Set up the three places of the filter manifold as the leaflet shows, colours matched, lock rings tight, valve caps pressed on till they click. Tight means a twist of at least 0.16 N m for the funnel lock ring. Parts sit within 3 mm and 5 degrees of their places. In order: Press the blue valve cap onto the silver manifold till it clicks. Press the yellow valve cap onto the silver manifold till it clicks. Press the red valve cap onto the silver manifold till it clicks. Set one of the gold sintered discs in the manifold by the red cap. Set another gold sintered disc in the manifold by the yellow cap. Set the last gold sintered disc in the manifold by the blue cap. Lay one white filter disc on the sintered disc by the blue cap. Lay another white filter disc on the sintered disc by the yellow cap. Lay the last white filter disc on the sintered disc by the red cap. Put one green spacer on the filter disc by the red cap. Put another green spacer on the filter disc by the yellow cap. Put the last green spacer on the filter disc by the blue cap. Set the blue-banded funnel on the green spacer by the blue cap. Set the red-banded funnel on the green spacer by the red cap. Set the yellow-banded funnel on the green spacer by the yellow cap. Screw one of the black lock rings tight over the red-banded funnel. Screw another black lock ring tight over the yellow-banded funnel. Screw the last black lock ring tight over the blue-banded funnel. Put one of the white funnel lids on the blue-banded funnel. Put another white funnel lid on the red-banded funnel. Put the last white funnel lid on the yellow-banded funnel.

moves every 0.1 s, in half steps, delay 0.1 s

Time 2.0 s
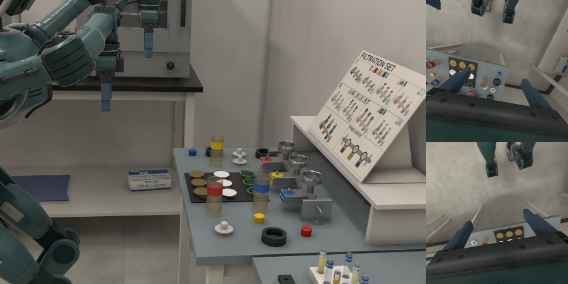C519 R434592582499600500485500599110e431550508 L454569645500600500485500599110e402527697

hold
L488500505
L472500513
L450498524
L431500533
L417500540e441502559
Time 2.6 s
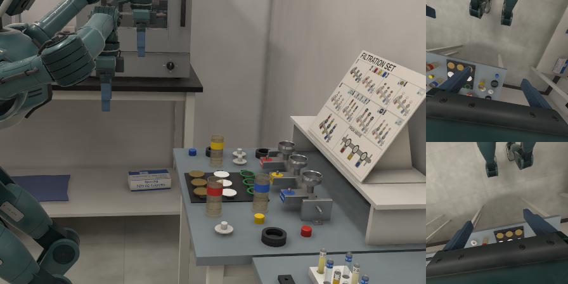C519 R434592582499600500485500599110e431550508 L444569649501600500485500599110e396527705

L412500542e436504559
L412498541e437510556
L415500539e441516550
L431500533e450516540
L452498524
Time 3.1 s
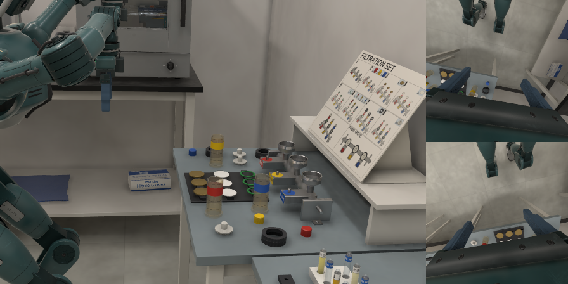C519 R434592582499600500485500599110e431550508 L422569659501600500485500599110e379530719

L472500513
hold
L498500501
hold
hold
B501500504
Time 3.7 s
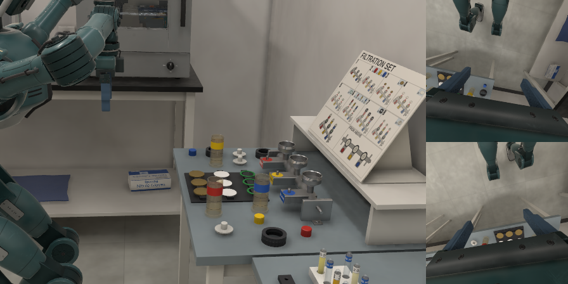C519 R434592582499600500485500599110e431550508 L419568661501600500485500599110e377532721

B505499513
B510497526
B516496539
B520495550
B523494559
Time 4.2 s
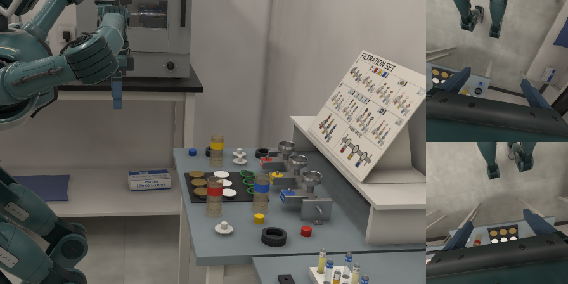C519 R442592591499600500474500596110e447549517 L418568668501600500474500597110e370532723

B526494567
B529494572
B530494576
B530493577
B530493575
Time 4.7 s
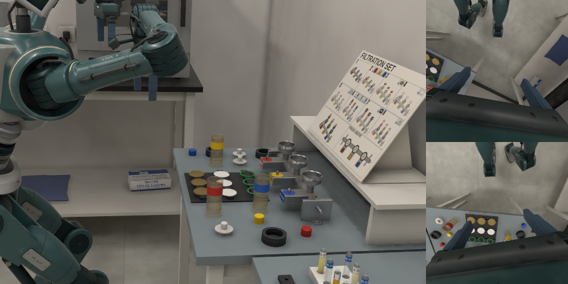C519 R458592616499600499449500586110e483549547 L414569684501600500449500586110e353532724

B528494571
B526495566
B522495557
B518495547
B513496535
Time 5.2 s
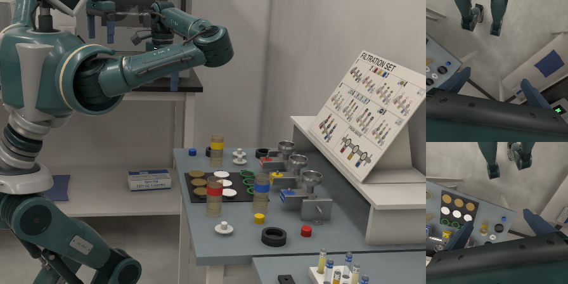C519 R466592641500600499430500572110e506549579 L407569697501600500430500572110e338532722

B509498523
hold
hold
hold
hold
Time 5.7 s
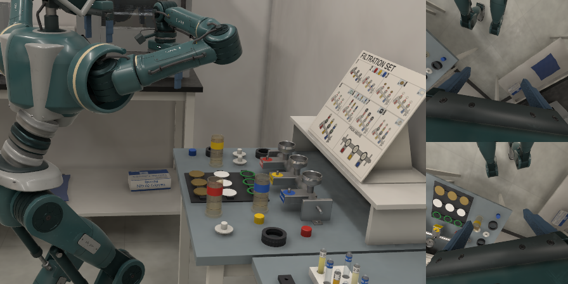C519 R466592645500600499427500569110e509549585 L406568699501600500428500569110e336532721

hold
R512510509500502500496
R524524517500504500474
R536546526500510500500
R545566533500518500462
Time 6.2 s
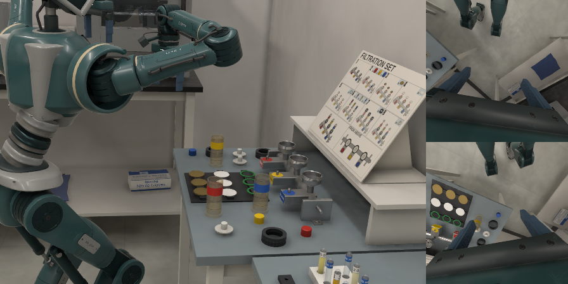C519 R471597649500600499430500571089e510553586 L406568699501600500428500569110e336531721

R549578534500522500500
R547582533501524498469
R544586530501524498500e505530512
R540586529500524500500
R538588527502524501500
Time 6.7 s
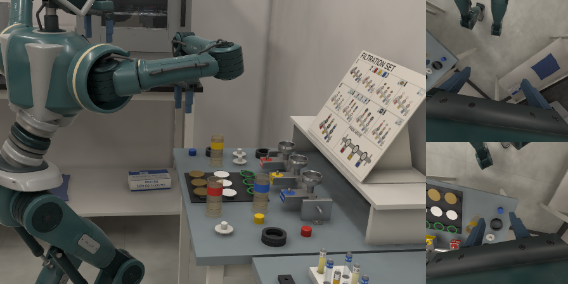C519 R483619658499600499448501585049e512563589 L406569699501600500428500569110e336532721

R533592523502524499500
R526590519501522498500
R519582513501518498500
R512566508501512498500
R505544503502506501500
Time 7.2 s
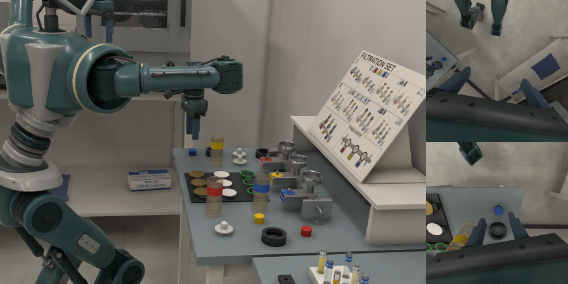C519 R489642662500600499464501593049e512573593 L406568699501600500428500569110e336532721

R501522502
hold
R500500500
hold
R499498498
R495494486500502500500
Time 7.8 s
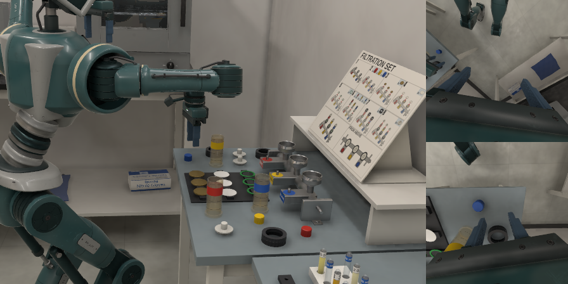C519 R489645663499600500465500594049e513575593 L406568699501600500428500569110e336532721

R492492475500504500500
R490494462500508500500
R488496451500508500500e502490461
R489502458499506502500
R491504471499504502500
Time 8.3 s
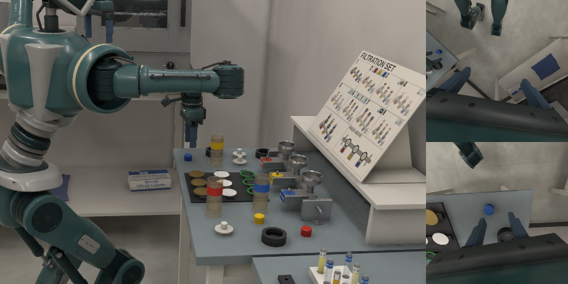C519 R487643653500600500470500595049e513573584 L406569699500600500428500569110e336532721

R495504486
R499502496
hold
hold
R500518500500502500500
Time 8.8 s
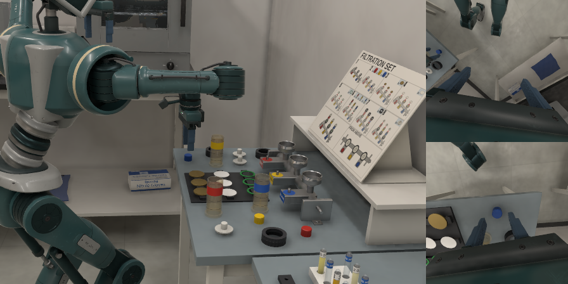C519 R486644651499600500471500596049e513573583 L406568699500600500428500569110e336532721

R500538500
R500542500
R500532500500500500460
R500518500500500500460
R500508500500500500460
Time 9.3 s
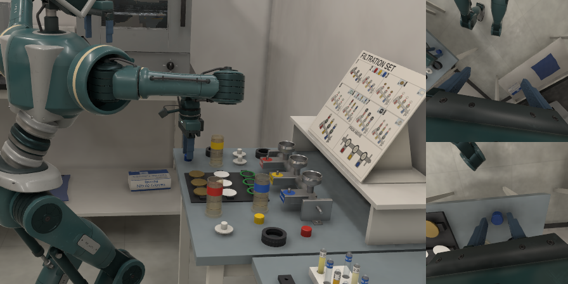C519 R486652651499600499472500596033e513577584 L406568699500600500428500569110e336532721

R500504500500500500467
hold
hold
R501478498
R503454497
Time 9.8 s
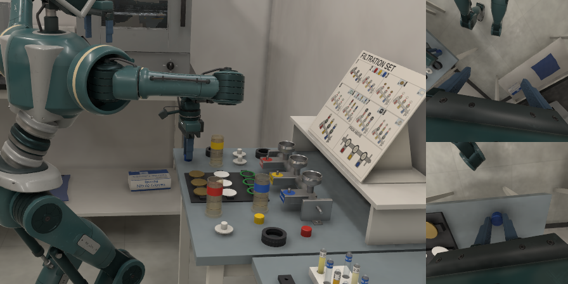C519 R486651651499600499472500596025e513577583 L406569699500600500428500569110e336532721

R514428487
R524414473
R537412456500498500500
R549424441e490472423
R558438431e484480413
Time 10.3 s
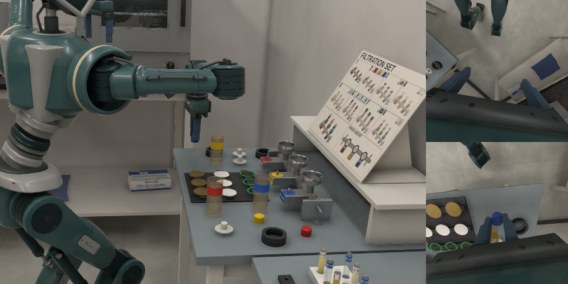C519 R494630642499600500471500596025e512569569 L406568699501600500428500569110e336532721

R565450427
R568464423
R569470419498498499500
R570476417
R572482418
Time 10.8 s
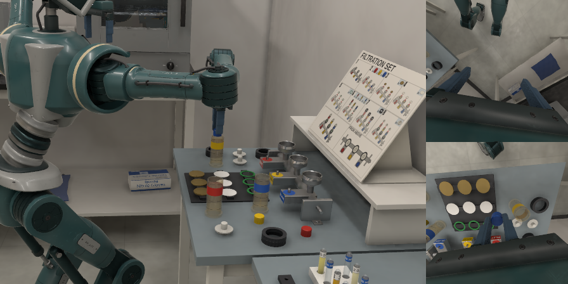C519 R512620621499600500470499595025e505570546 L406568699501600500428500569110e336532721

R574488417
R572492416
R572498416501498498500
R572502416
R572506416
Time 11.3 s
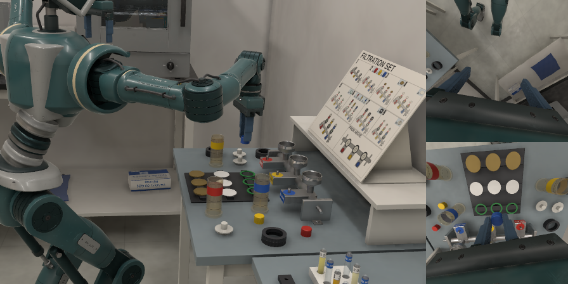C519 R532618598499600501469498595025e497574533 L406568699501600500428500569110e336532721

R572508416498498499500
R572514418
R572518418
R569526421
R561532429
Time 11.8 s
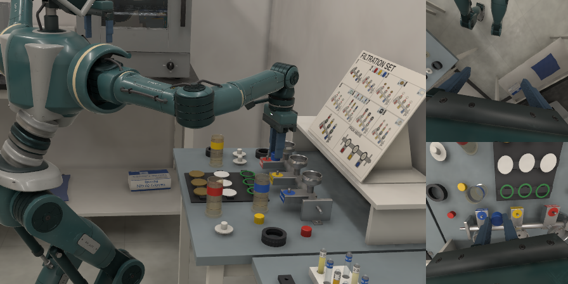C519 R551622577499600501468498595025e494576529 L406568699501600500428500569110e336532721

R545536450
R526532472
R511518491
R502508499
R500502500
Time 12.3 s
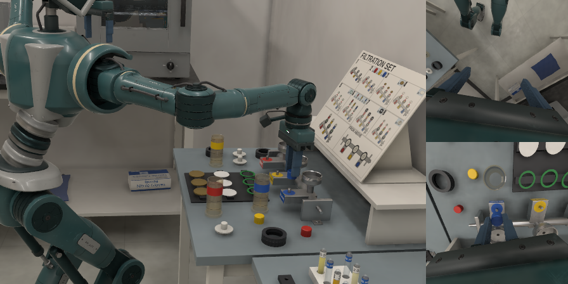C519 R558629569499600501468499595025e494576529 L406568699501600500428500569110e336532721

hold
R500502500
R498522501
R496542499
R496544499
R498534499
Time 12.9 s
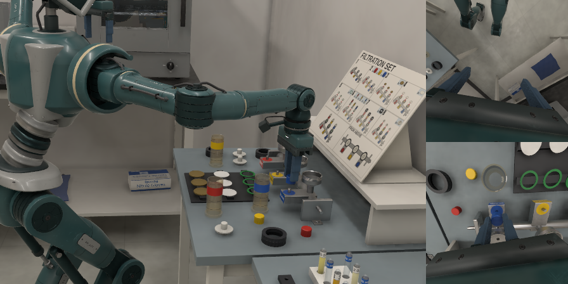C519 R557635569499600501468499595025e494576529 L406569699500600500428500569110e336532721

R500524500
R500518500
R500518500
R500524500
R500532500
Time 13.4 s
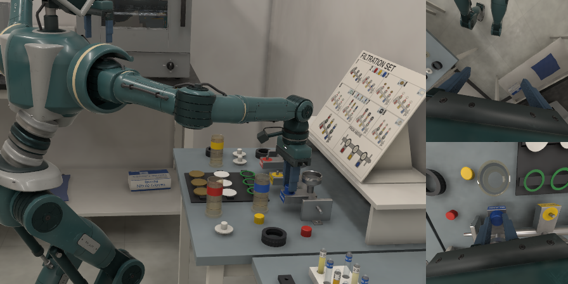C519 R557639569500600501468499595025e494576529 L405568699501600500428500569110e336531721

R500540500
R500542500
hold
hold
hold
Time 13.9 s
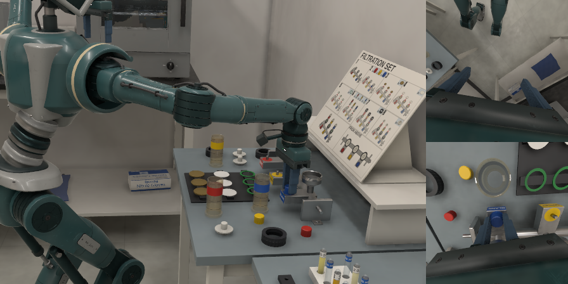C519 R557641569501600502469499595025e494576529 L405569699501600500428501569110e336532721

R500512500
R500498500
R500494500
hold
hold
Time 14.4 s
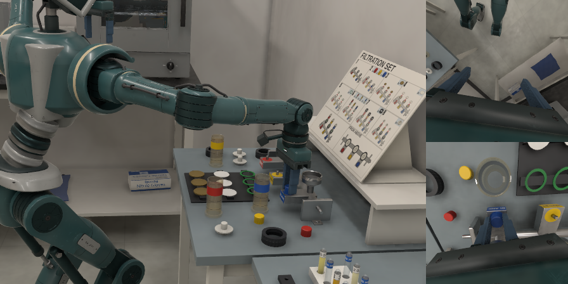C519 R557641569499600501468499595025e494577529 L406568699500600500428500569110e336532721

hold
R500494500500500500516
hold
hold
hold
R500498500
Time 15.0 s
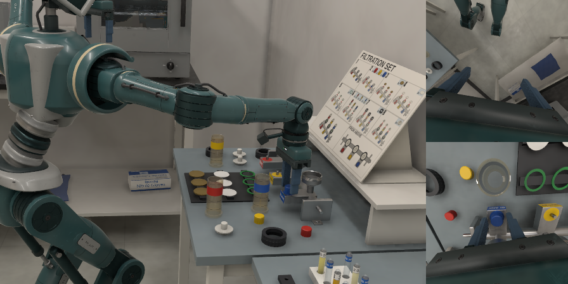C519 R557640569500600501468498595041e494576529 L406568699501600500428500569110e336532721

R498480499
R495458497500508500500
R481440485500532500500
R469430471499556502506
R455434459499572502500
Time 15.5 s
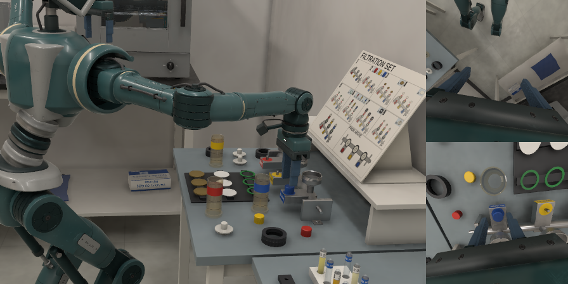C519 R555630567500600501484499599041e490576525 L406569699500600500428500569110e336532721

R449448453500578500500e453510460
R445474450500576500500e447516459
R447502452500572500500e444516460
R455538461499572502500e453508469
R465566468499576502500e457506474
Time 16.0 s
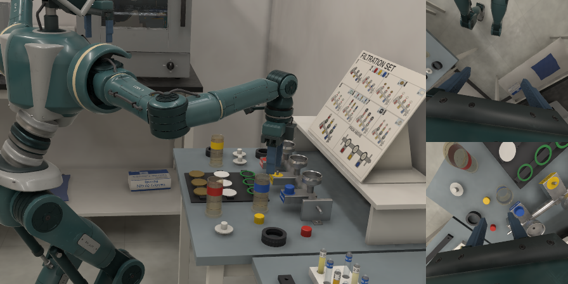C519 R541623554500600501550499587047e477579514 L406568699501600500428500569110e336532721

R479582480500576500500e471504484
R489580489500570500500e484504491
R493568494500548500500e498502499
R497548497500526500500
R500526500
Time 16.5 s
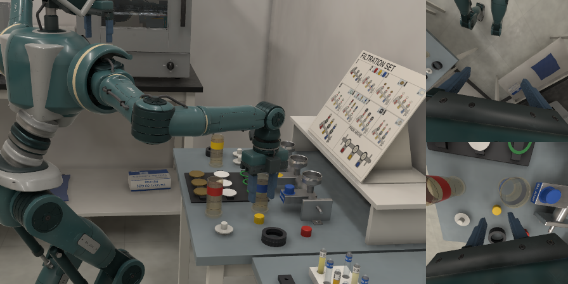C519 R537642550499600501589501545047e473580512 L406568699501600500428500569110e336531721

hold
R500500500500500500500
hold
R500502500
R500518500
R500536500
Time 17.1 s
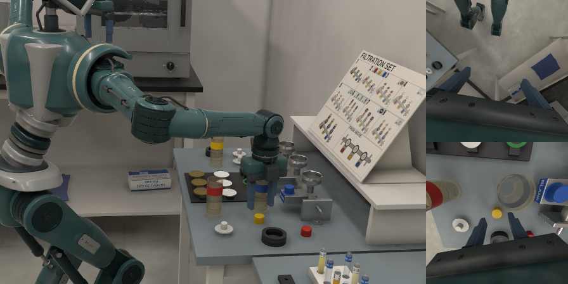C519 R537646550499600501590501543047e473580512 L406568699501600500428500569110e336532721

R500540500
R500532500500500500460
R500518500500500500460
R500508500500500500460
R500502500500500500463
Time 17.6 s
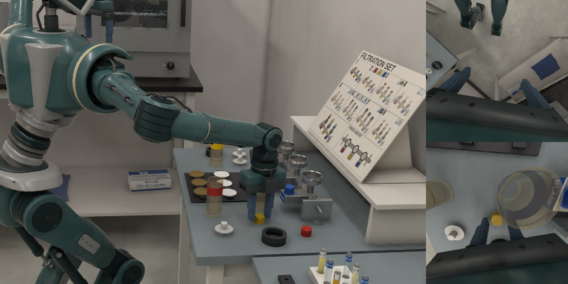C519 R537653550499600501590501543028e474579513 L406568699501600500428500569110e336532721

R500502500
hold
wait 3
R500482500
R500458500e491508495
R501432502500498500500
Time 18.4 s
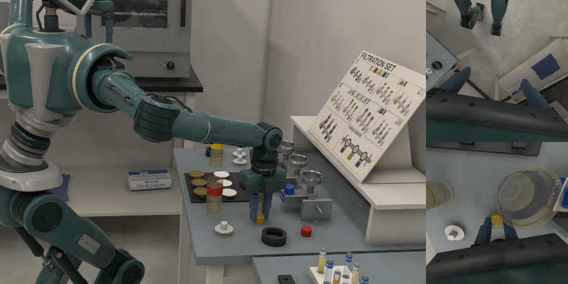C519 R537650550499600501590501543025e474580513 L406569699500600500428500569110e336532721

R503414505500494500500
R505406514500484500500
R507408527500474500500
R515420545500466500500e534496520
R521434562500464500500e551498533
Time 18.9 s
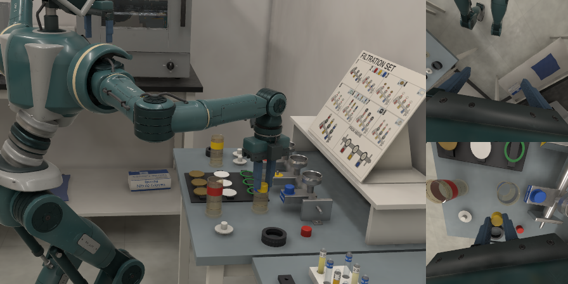C519 R538627554500600501583500555025e476579514 L406568699500600500428500569110e336532721

R525450575499464502500
R529466584500464500500
R530484589500466500500
R531498591500466500500
R529512591500464500500
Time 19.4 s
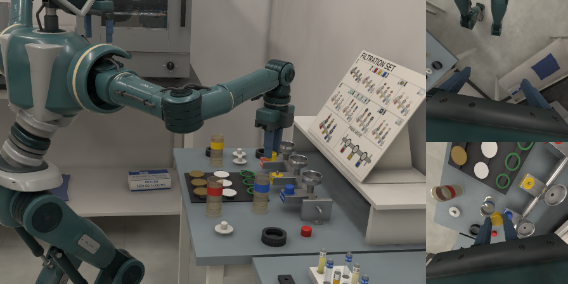C519 R545617576499600500560500580025e493576527 L406568699501600500428500569110e336532721

R528522588500464500500
R526534580501468498500
R523544568502474499500
R517544546502482501500
R508536523500492500500
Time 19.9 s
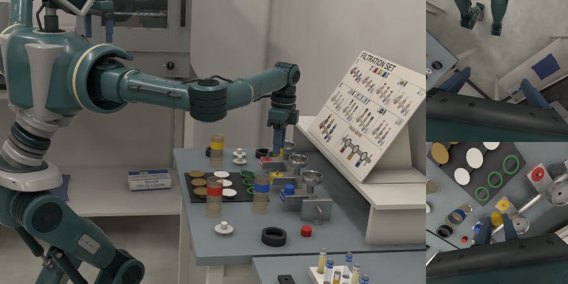C519 R552626597499600501535500594025e503575541 L406568699501600500428500569110e336532721

R504520507
hold
hold
hold
hold
R498522499
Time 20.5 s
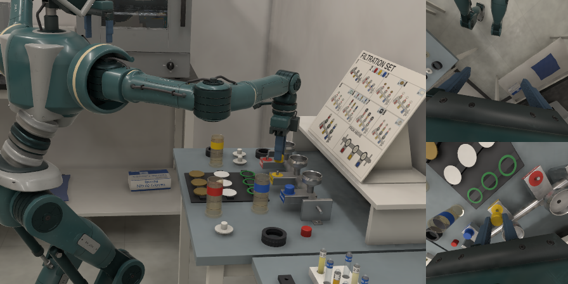C519 R553629598499600500533500594025e503575542 L406568699501600500428500569110e336532721

R498542499
R500542500
R500532500
R500524500
R500518500
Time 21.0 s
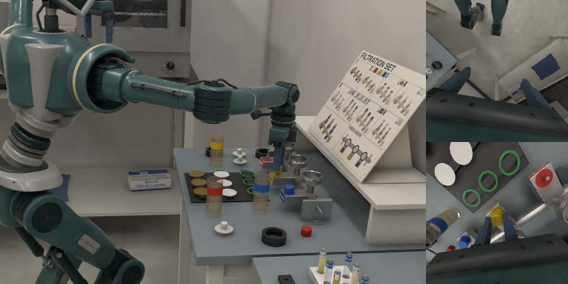C519 R553638598499600500534500594025e503577542 L406568699501600500428500569110e336532721

R500518500
R500522500
R500530500e502500501
R500536500e501498502
R498538499
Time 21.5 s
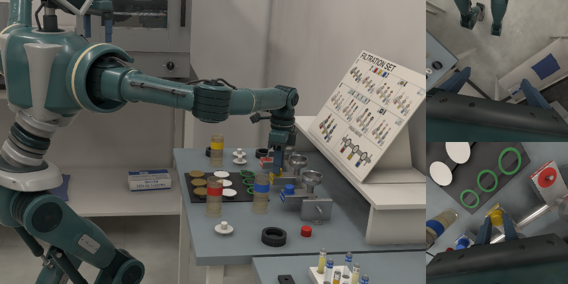C519 R553640599500600501534499594025e504576543 L405568699501600500428501569110e336531721

R498536499499498502500
hold
hold
R500512500
R500498500
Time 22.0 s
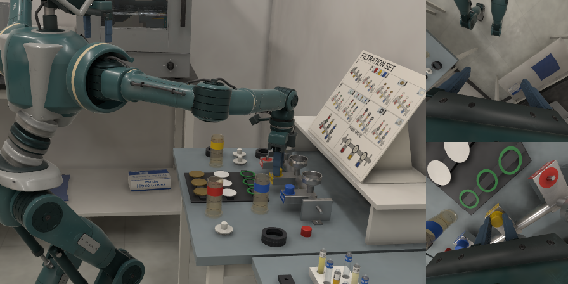C519 R553641599500600501533499594025e504577543 L405569699501600500428500569110e336532721

R500494500
hold
hold
hold
R500494500500500500516
hold
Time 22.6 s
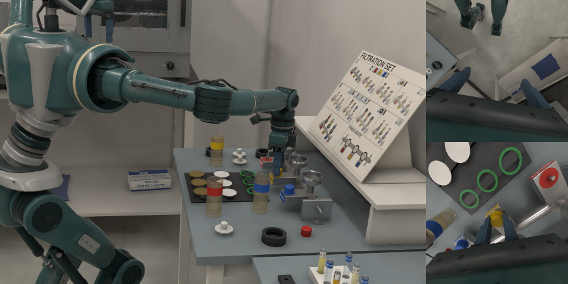C519 R553640599499600501533499594031e503576542 L406568699500600500428500569110e336531721

hold
hold
R500498500
R500478500
R501454496
R503432480500502500500
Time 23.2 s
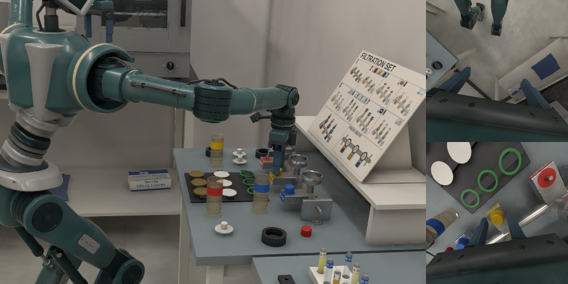C519 R553637599499600501533499594041e503576542 L406568699500600500428500569110e336531721

R506418462500504500504
R511422437500506500500
R516438417500506500506
R518460403499504502500
R520478396498504501500
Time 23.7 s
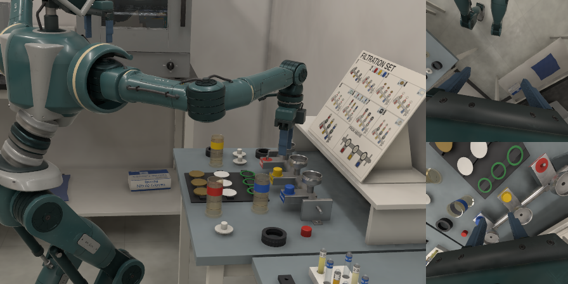C519 R556618583499600502536499593047e498574534 L406568699501600500428500569110e336531721

R520494394498506499500
R520508394500506500500
R520526396500506500500
R519538399498506499500
R517554407498506499500
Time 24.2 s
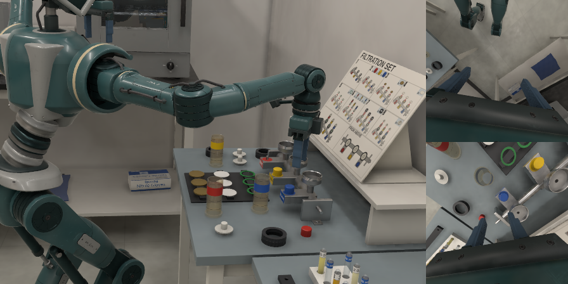C519 R561620555499600502541499591047e492575527 L406568699501600500428500569110e336531721

R516566419
R511580435500504500500
R509584453500504500500
R505572474
R503550490499502498500
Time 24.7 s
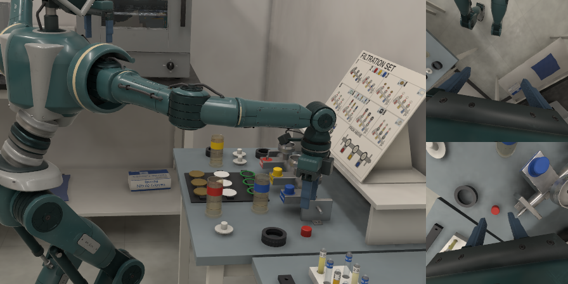C519 R565639537499600502545499589047e492576526 L406568699501600500428500569110e336531721

R501526498
R500508500500500500500
hold
hold
R500518500
